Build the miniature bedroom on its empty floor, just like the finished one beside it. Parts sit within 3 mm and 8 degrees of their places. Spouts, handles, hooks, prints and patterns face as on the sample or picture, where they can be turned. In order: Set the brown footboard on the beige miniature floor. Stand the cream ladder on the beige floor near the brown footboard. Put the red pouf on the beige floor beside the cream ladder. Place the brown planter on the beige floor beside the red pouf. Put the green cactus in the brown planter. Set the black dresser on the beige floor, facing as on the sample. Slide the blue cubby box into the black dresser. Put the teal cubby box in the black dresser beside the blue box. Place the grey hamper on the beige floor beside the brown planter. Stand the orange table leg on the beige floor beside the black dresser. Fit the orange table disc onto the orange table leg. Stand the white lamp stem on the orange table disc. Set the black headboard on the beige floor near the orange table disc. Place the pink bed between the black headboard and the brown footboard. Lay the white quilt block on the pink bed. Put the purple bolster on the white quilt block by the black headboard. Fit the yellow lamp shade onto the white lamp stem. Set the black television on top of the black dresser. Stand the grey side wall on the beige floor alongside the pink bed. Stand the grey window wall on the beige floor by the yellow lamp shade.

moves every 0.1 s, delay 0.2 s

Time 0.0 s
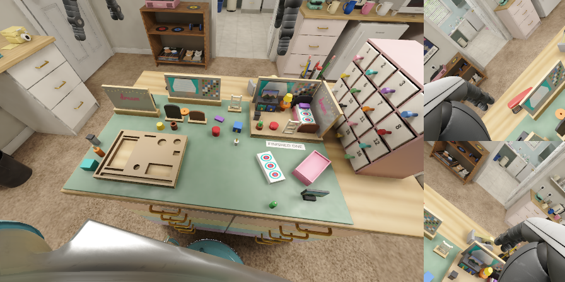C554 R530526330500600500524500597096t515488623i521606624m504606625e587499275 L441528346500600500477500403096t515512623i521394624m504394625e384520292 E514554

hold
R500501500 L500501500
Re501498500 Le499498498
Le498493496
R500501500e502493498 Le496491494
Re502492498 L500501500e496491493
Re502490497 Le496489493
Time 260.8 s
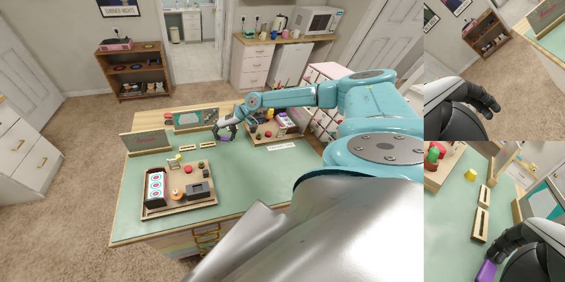C547 R513627374500600500402500519046t515517625i524577625m506578625e587547333 L384584245500600501538500408059t515491625i524416625m507416625e392536149 E458547

Rt500505500i500495500m500495500
Rt500506500i500495500m500495500
Rt500505500i500495500m500495500
Rt500505500i500495500m500495500
Rt500505500i500495500m500495500
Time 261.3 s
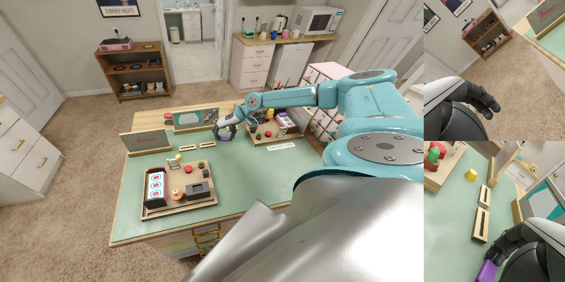C547 R513627374500600500402500519035t515522625i524572626m506572625e587547333 L384584245500600501538500408059t515491625i524416625m507416625e392536149 E458547

Rt500502500i500499500m500499500
Rt500506498i500498499m500498499
Rt501510497i499496498m500497498
Ri499495499
R500499500t501510498i499494499m500495498
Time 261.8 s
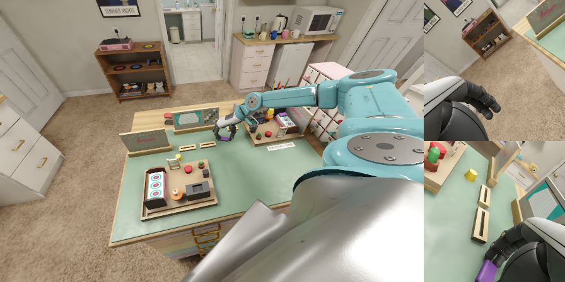C547 R513627374500600500402500519032t515523624i524570625m506571625e587547333 L384584245500600501538500408059t515491625i524416625m507416625e392536149 E458547

R500494500m500495499
R499488499
R498480498
R496474495500499500500
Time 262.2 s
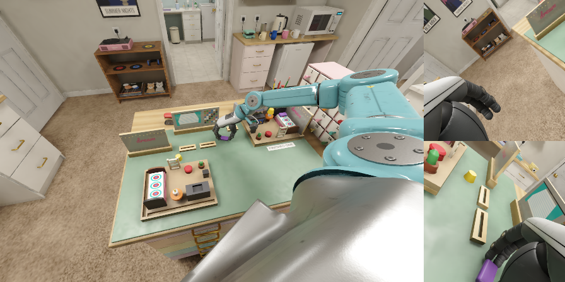C547 R513624374501600500402500519032t515523624i524570625m507570625e588546332 L384584245500600501538500408059t515491625i524416625m507416625e392536149 E458547

R490469488500498500500
R484467480500497500500
R476470472500495500500
R470475465500494500500
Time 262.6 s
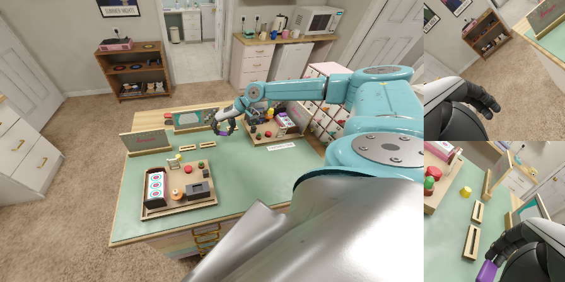C547 R507610367500600501401500516032t515523624i524570625m507570625e590543331 L384584245500600501538500408059t515491625i524416625m507416625e392536149 E458547

R467482460499493500500
R466487458499493500500
R466493458500493500500
R465495458500492500500
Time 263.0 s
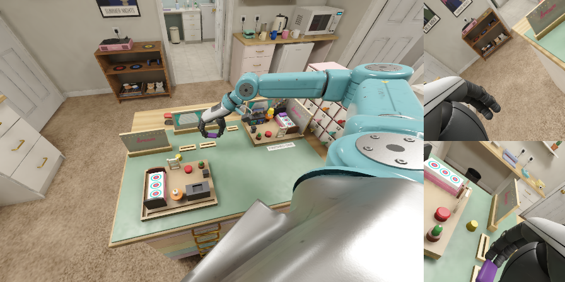C547 R495603353501600500400501507032t515523624i524570625m507570625e587543333 L384584245500600500538500408059t515491625i524416625m507416625e392536149 E458547

R465498457499492500500e472504516
R464500457499493501500
R465500457500493501500
R465502457500493500500
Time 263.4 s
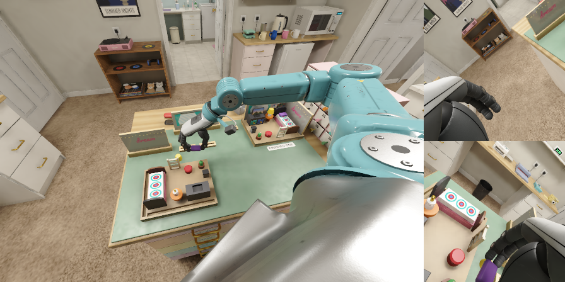C547 R479602332500600500400500495032t515523624i524570625m507570625e576545339 L384583245500600500538500408059t515491625i524416625m507416625e392536149 E458547

R465503457499493500500
R466505458499493500500
R468507461500493501500
R471509465500494501500
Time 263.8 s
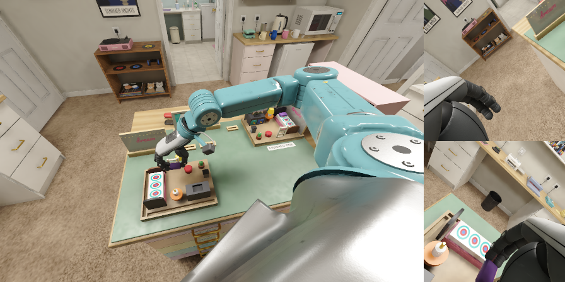C547 R466603316501600500401501486032t515523624i524570625m507570625e557550344 L384583245500600500538500408059t515491625i524416625m507416625e392536149 E458547

R477512472500495500500e466510500
R483515479500496500500
R491515488
R497513495
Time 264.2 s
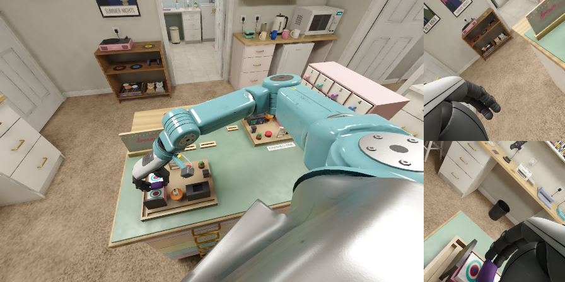C547 R455609302501600500403501478032t515523624i524570625m507570625e542555344 L384584245500600501538500408059t515491625i524416625m507416625e392536149 E458547

R499508499
hold
hold
hold
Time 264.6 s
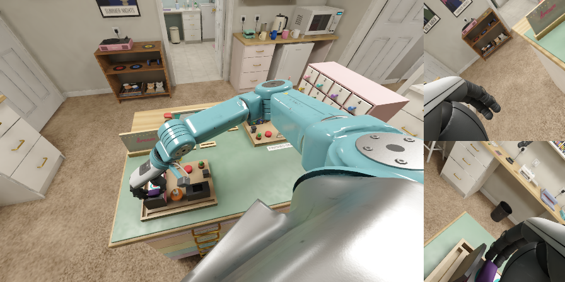C547 R454612302500600500403500478032t515523624i524570625m507570625e540558344 L384584245500600501538500408059t515491625i524416625m507416625e392536149 E458547

R500501500499500500500
R500503500498500500500
R500503500
R500502500
R500502500
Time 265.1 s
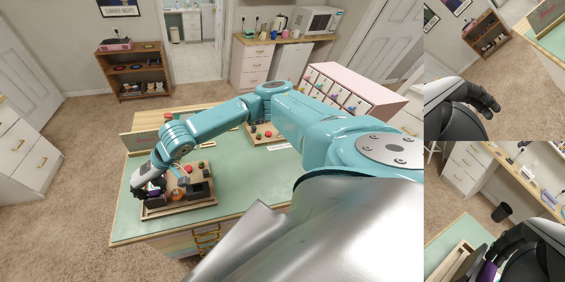C547 R454613302500600498403500478032t515523624i524570625m507570625e541558344 L384584245500600501538500408059t515491625i524416625m507416625e392536149 E458547

R500502500
R500502500
R500502500
hold
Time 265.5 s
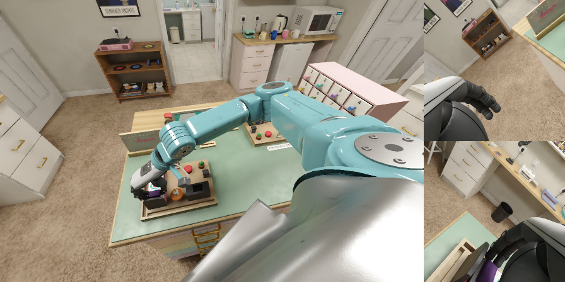C547 R454614302500600498403500478032t515523624i524570625m507570625e541559344 L384584245500600501538500408059t515491625i524416625m507416625e392536149 E458547

hold
Rt500507499i500496499m500496499
Rt500502500i500499500m500499500
Rt500499500i500501500m500501500
Rt500499500i500502500m500502500
Rt500498500i500502500m500502500
Rt500498500i500503500m500503500
Rt500495500i500505500m500505500
hold
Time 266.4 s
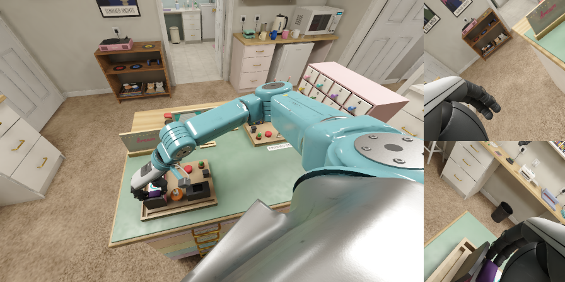C547 R454614302500600498403500478037t515521624i524572625m507573625e541559343 L384584245500600501538500408059t515491625i524416625m507416625e392536149 E458547

R500500500i500503500
hold
R500499500
R500494500
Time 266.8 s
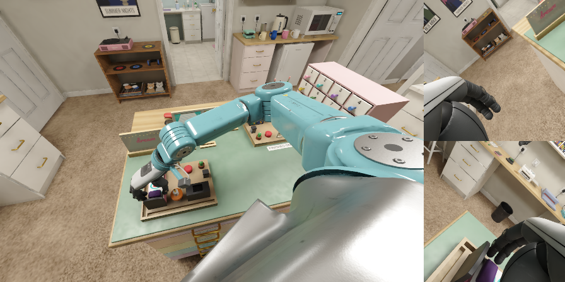C547 R454614302500600498403500478045t515517624i524577625m507577625e541559343 L384584245500600501538500408059t515491625i524416625m507416625e392536149 E458547

R500489501
R501483505500498500500
R503480511500496500500
R505482522500491500500
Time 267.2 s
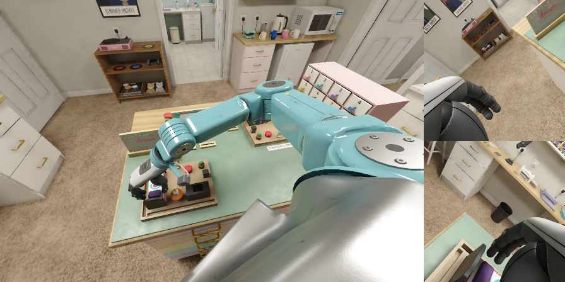C547 R455608303500600498403500476045t515517624i524577625m507577625e542557344 L384584245500600501538500408059t515491625i524416625m507416625e392536149 E458547

R507487531500487500500
R508492538500484500500
R509495542500483500500
R509498544500482501500
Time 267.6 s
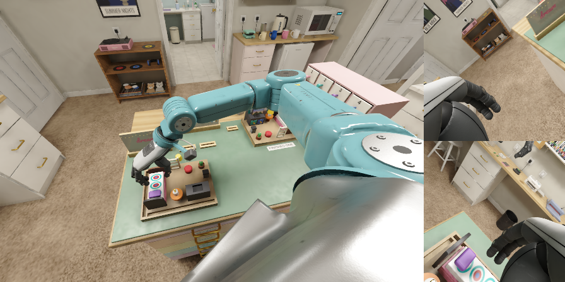C547 R458603317501600499410500457045t515517624i524577625m507577625e547551345 L384584245500600501538500408059t515491625i524416625m507416625e392536149 E458547

R509500544501481501500
R510502543501481500500
R509504542501482500500
R508514536501484500500
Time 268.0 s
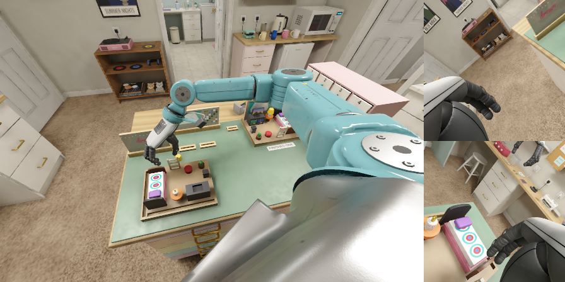C547 R462603336500600499424499435045t515517624i524577625m507577625e549551345 L384584245500600501538500408059t515491625i524416625m507416625e392536149 E458547

R506525528501488500500
R504529518501492500500e489510498
R502529509e492508498
R501523504
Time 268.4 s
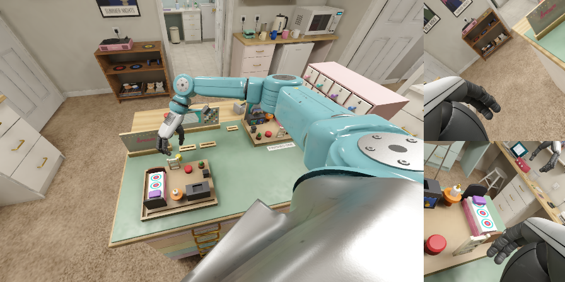C547 R464612346500600499435499424045t515517624i524577625m507577625e543555344 L384584245500600501538500408059t515491625i524416625m507416625e392536149 E458547

R500517501
R500509500
R500503500
R500500500500499500500
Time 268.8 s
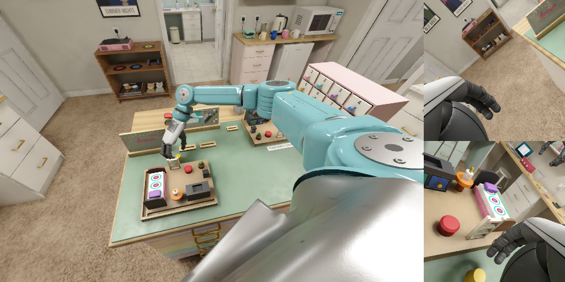C547 R464620347500600500435500424045t515517624i524577625m507577625e542558344 L384584245500600501538500408059t515491625i524416625m507416625e392536149 E458547

hold
R500500500500500500500
R500501500t500504500i500497500m500497500
R500505499i500498500m500498500
R500509498t500508499i500496499m500497499
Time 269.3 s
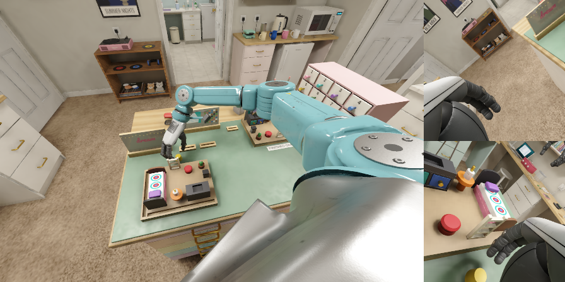C547 R464620347500600500436500423044t515517624i524576625m507576625e542558344 L384584245500600501538500408059t515491625i524416625m507416625e392536149 E458547

R500512498t500501500i500499500m500499500
R500512500t500504500i500498500m500497500
R500509500t500498500i500500501m500499500
R500507500
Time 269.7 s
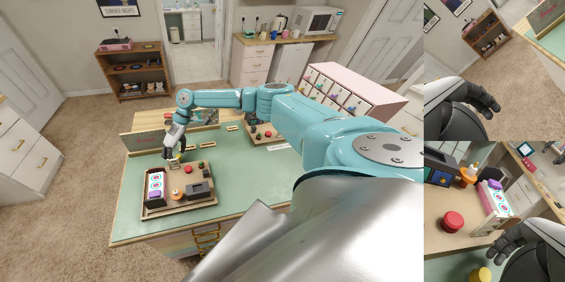C547 R464624346500600500436500423037t515522624i524574625m507574625e541560343 L384584245500600501538500408059t515491625i524416625m507416625e392536149 E458547

Rm500501500
hold
hold
Rt500504500i500493499m500496500
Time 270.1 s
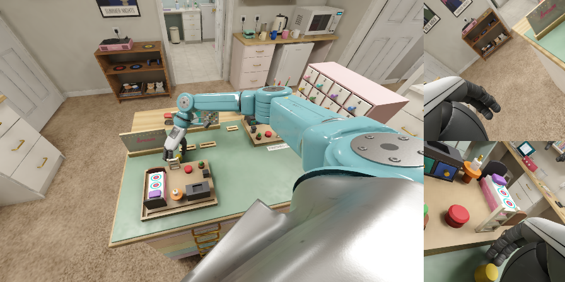C547 R464626346500600500436500423038t515521624i524574626m507573625e541561343 L384584245500600501538500408059t515491625i524416625m507416625e392536149 E458547

hold
Rm500495500
Rt500503500i500496500m500496500
Rt500503500i500496500m500496500
Rt500503500m500496500
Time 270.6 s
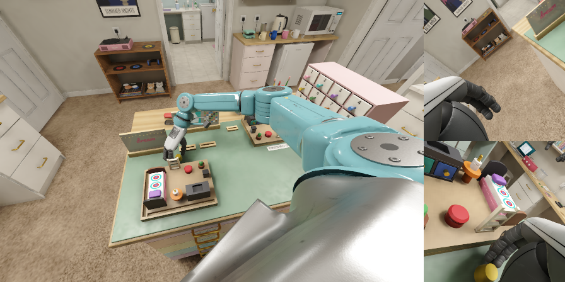C547 R464626346500600500436500423028t515524624i524566625m507568625e541561343 L384584245500600501538500408059t515491625i524416625m507416625e392536149 E458547

Rt500503500i500496500m500496500
Rt500504500i500496500m500496500
Rt500499500i500496500m499500500
Rt500502500i499500500m500499500
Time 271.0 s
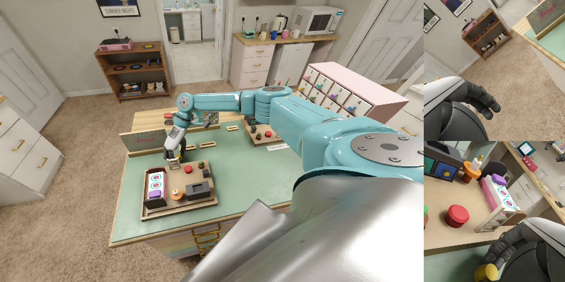C547 R464626346500600500436500423022t515527624i524562625m507564625e541561343 L384584245500600501538500408059t515491625i524416625m507416625e392536149 E458547

Rt500506499i499499499m500498499
Rt501509498i499498499m500497499
R500497500t500506498i500498499
R500492499t500506499i500497500m500496499
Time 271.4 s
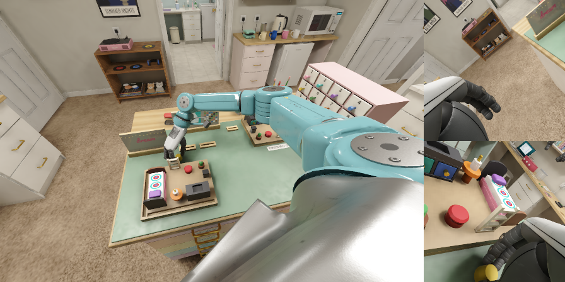C547 R464626346500600500436500423021t515527624i523562625m507564625e541561343 L384584245500600501538500408059t515491625i524416625m507416625e392536149 E458547

R500484499i500496499
R500476499t500506499
R501467496500498500500
R501459492500496500500t500508498e505480505
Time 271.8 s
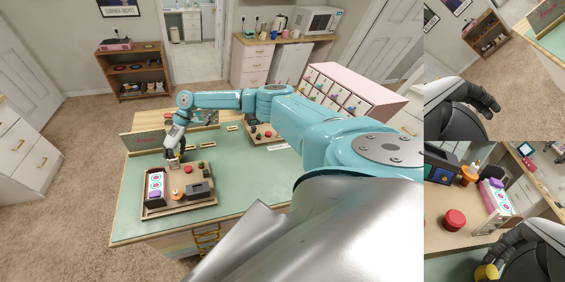C547 R464621346500600500436500423020t515528624i524562625m507564625e542558344 L384584245500600501538500408059t515491625i524416625m507416625e392536149 E458547

R502456484500493500500e505479505
R504457473500489500500e503482504
R506465464499484499500m499496498e501487502
R507477458499482499500t501509498m499495498e497492501
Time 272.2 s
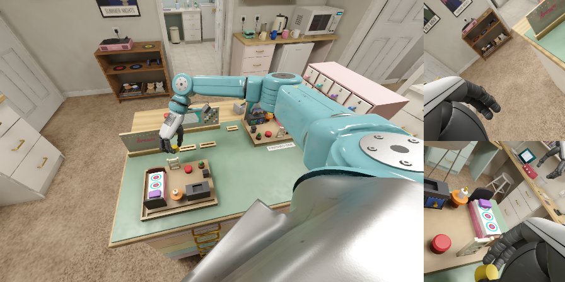C547 R465604341500600500442500418019t515528624i524561625m507564625e545550346 L384584245500600500538500408059t515491625i524416625m507416625e392536149 E458547

R506489455499481500500e494498500
R506497455499480500500e492501500
R506502457500481500500
R506505459500482500500
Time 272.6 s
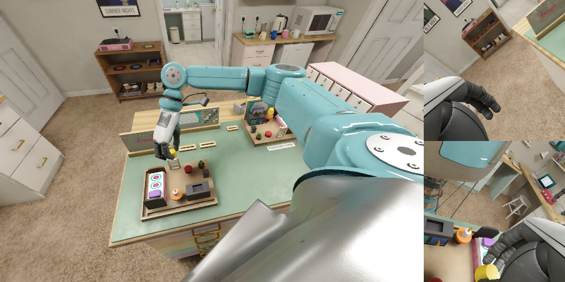C547 R468595320500600500469500405019t516528624i524561625m506563625e542548346 L384584245500600501538500408059t515491625i524416625m507416625e391536149 E458547

R506508464499485500500
R505513471499488500500
R503515481499492500500
R501515491500495500500
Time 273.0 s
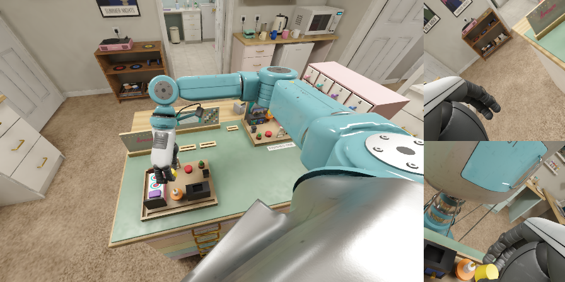C547 R470598306500600500490500401019t516528624i524561625m506563625e538551345 L384584245500600501538500408059t515491625i524416625m507416625e392536149 E458547

R500511497500498500500
R500505499
hold
hold
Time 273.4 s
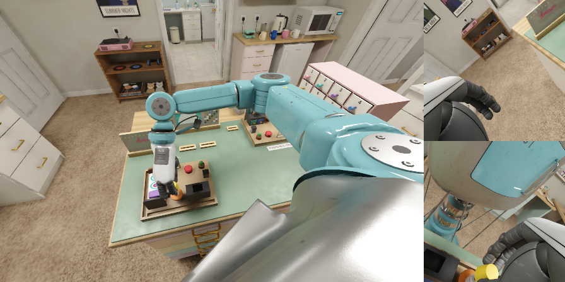C547 R471603302500600500496500400019t516528624i524561625m506563625e537554344 L384584245500600501538500408059t515491625i524416625m507416625e392536149 E458547

R500502500500500499500
R501503499500500498500
R501503499
R500503500t499509498
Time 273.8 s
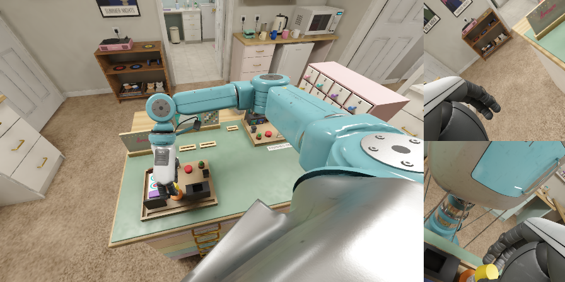C547 R471604302501600500496500400019t516528624i524561625m506563625e536554344 L384584245500600501538500408059t515491625i524416625m507416625e392536149 E458547

R500503500
R500503500
R500503501
R500503501
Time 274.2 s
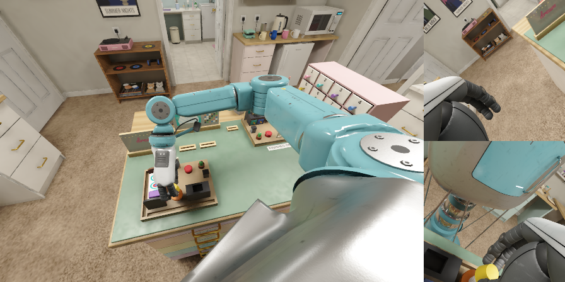C547 R471605302502600499496500400019t515528624i524561625m506564625e536555344 L384584245500600501538500408059t515491625i524416625m507416625e392536149 E458547

R500502500
hold
hold
R500502500
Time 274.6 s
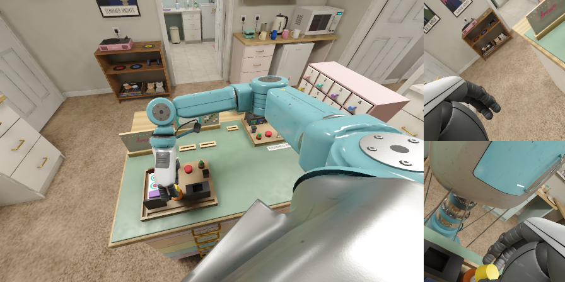C547 R471606302502600500496500400019t515528624i524561625m506564625e536555344 L384584245500600501538500408059t515491625i524416625m507416625e392536149 E458547

R500504500
R500505500
R500504500
R500503500
R500502500
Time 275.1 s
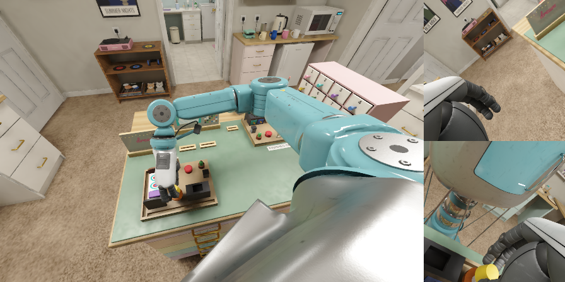C547 R471608302502600500496500400019t515528624i524561625m506564625e536556344 L384584245500600501538500408059t515491625i524416625m507416625e392536149 E458547

hold
R500501500
R500500500
hold
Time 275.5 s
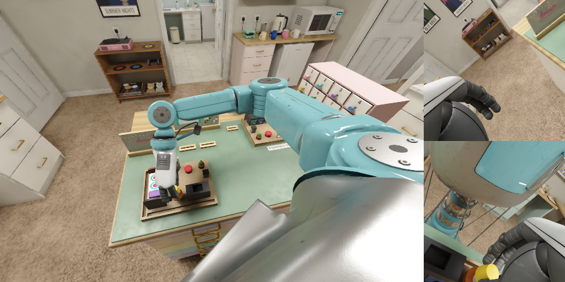C547 R471608302501600500496500400019t515528624i524561625m506564625e536556344 L384584245500600501538500408059t515491625i524416625m507416625e392536149 E458547

hold
Rt500504499i500498499m500498499
Rt500501500i500499500m500499500
Rt500499500i500501500m500501500
Rt500498500i500502500m500502500
Rt500498500i500503500m500503500
Rt500497500i500503500m500503500
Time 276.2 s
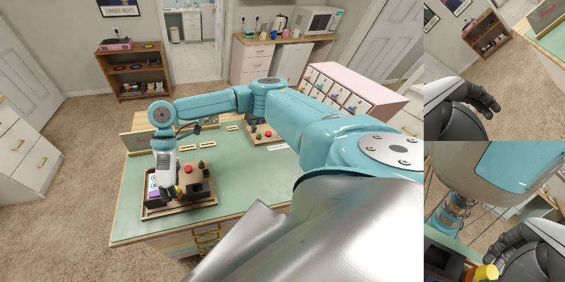C547 R471608302502600500496500400022t515527624i524562625m506565625e536556344 L384584245500600501538500408059t515491625i524416625m507416625e392536149 E458547

Rt500493500i500509500m500507500
Rt500495500i500509500
hold
hold
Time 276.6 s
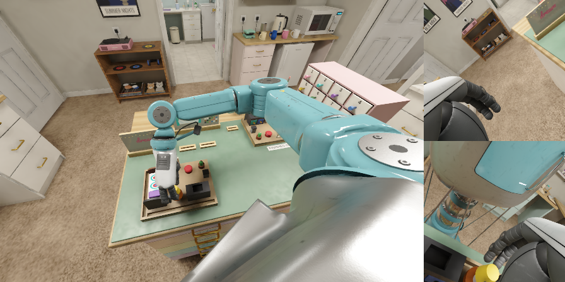C547 R471608302502600500496500400034t515521624i524570625m506571625e536556344 L384584245500600501538500408059t515491625i524416625m507416625e392536149 E458547

Rm501501500
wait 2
Re501514496
Re501526492
Re500530490
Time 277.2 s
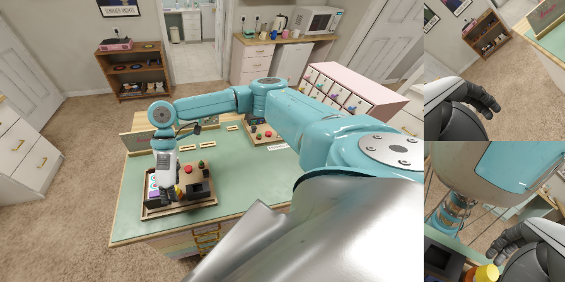C547 R471608302502600500496500400038t515520624i524573625m507573625e536558343 L384584245500600501538500408059t515491625i524416625m507416625e392536149 E458547

R500500500501500500500e499529489
Re498529487
Re496529485
Re495529484
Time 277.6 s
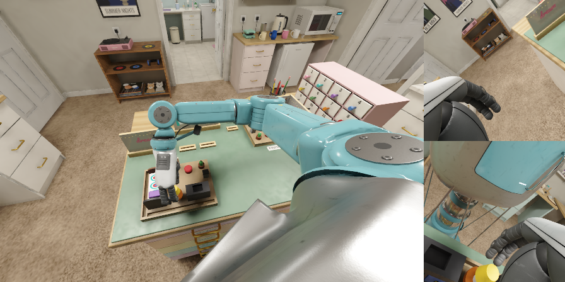C547 R471608302502600500496500400038t515520624i524573625m507573625e536571339 L384584245500600501538500408059t515491625i524416625m507416625e392536149 E458547

Re493528482
R500499500e492524482
R500494500e493512490
R501488501
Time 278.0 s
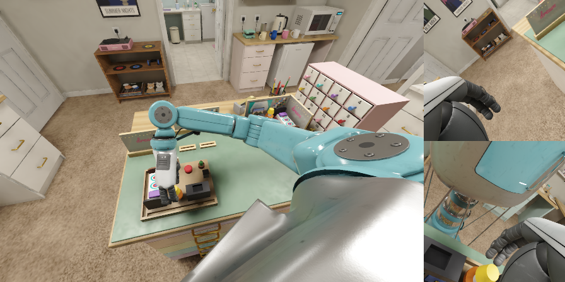C547 R471608302501600500496500400038t515520624i524573625m507573625e534583331 L384584245500600501538500408059t515491625i524416625m507416625e392536149 E458547

R504484505500503500500
R509484510500507500500
R515488517500512500500
R520492522500516500500
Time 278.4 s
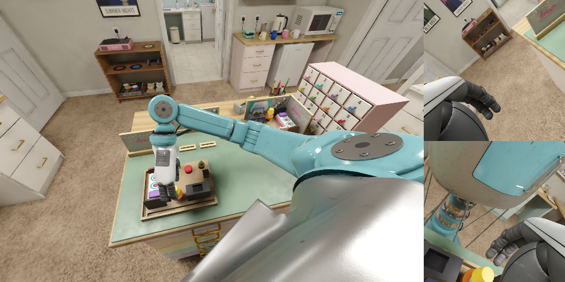C547 R473603304501600500493500400038t515520624i524573625m507573625e535581332 L384584245501600501538500408059t515491625i524416625m507416625e392536149 E458547

R523495526500518500500
R524497527500519500500
R525497527500519500500
R525498526500519500500
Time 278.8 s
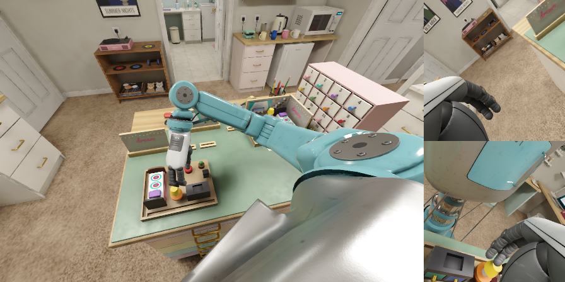C547 R481599314501600500469500405038t515520624i524573625m507573625e551579334 L384584245500600501538500408059t515491625i524416625m507416625e392536149 E458547

R525498526500519500500
R525498525500519500500
R526499523500519500500
R526499522500519500500
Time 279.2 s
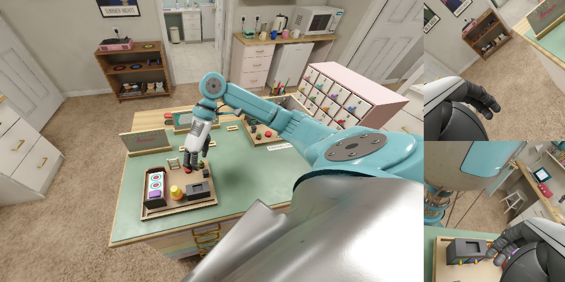C547 R493598326501600499441500419038t515520624i524573625m507573625e569574333 L384584245501600501538500408059t515491625i524416625m507416625e392536149 E458547

R526499521500519500500
R526500519500519500500
R525500517500519500500e536470486
R523499515501517500500e530476485
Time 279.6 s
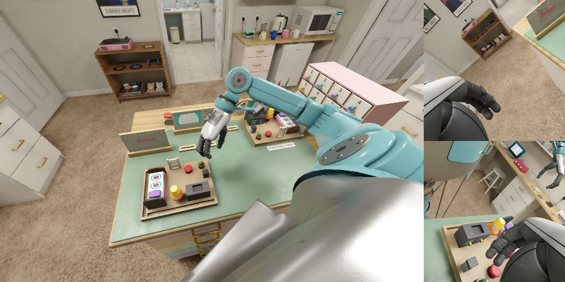C547 R504598335500600499420500439038t515520624i524573625m507573625e586564328 L384584245501600501538500408059t515491625i524416625m507416625e392536149 E458547

R522499513501516500500e524491482
R523500511500516500500
R525500511500517500500
R528500510500519500500
